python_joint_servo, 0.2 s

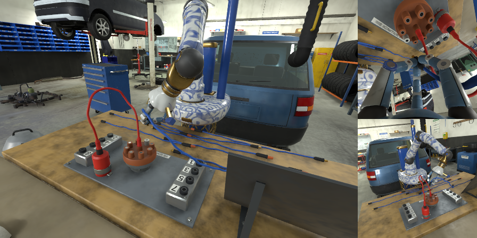R joints -18 38 0 88 -35 75 105, 531 8 203, -9 -61 -79, 36 -76 55, 8, tips 0 -9 144, 14 3 145, -12 5 145. Torso joints 584. Base. Camera 965 318 432, -84 -37 -39, -42 91 3
arm.servo_j([-0.314, 0.670, 0.002, 1.543, -0.607, 1.316, 1.825])
arm.gripper.move(0.008)
arm.move_thumb(0.000, -0.009, 0.144)
arm.move_index(0.014, 0.003, 0.145)
arm.move_middle(-0.012, 0.005, 0.145)
torso.move(0.584)
base.move(0.000, 0.000, 0.000)

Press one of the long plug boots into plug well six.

arm.servo_j([-0.317, 0.754, -0.043, 1.377, -0.561, 1.356, 1.968])
arm.gripper.move(0.000)
arm.move_thumb(0.000, -0.001, 0.139)
arm.move_index(-0.005, -0.003, 0.135)
arm.move_middle(0.004, -0.002, 0.136)
